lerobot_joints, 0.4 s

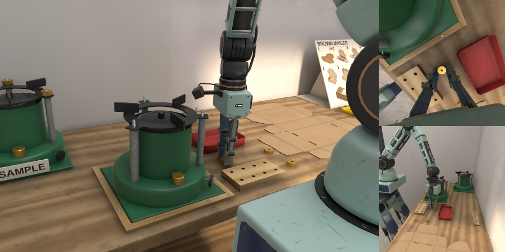R joints -2 37 -16 118 19 27 -104, 444 -91 27, 0 -2 -100, 97 -25 0, 24. Torso joints 407. Base. Camera -112 361 398, 79 -48 -39, -50 -87 5
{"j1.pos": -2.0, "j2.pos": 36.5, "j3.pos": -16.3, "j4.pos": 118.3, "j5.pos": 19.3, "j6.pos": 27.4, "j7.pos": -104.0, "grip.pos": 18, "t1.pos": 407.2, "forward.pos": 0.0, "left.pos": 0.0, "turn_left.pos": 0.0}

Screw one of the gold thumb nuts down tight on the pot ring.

{"j1.pos": -2.7, "j2.pos": 35.3, "j3.pos": -16.5, "j4.pos": 117.7, "j5.pos": 17.9, "j6.pos": 29.0, "j7.pos": -104.2, "grip.pos": 7, "t1.pos": 407.2, "forward.pos": -0.2, "left.pos": 0.1, "turn_left.pos": 0.0}
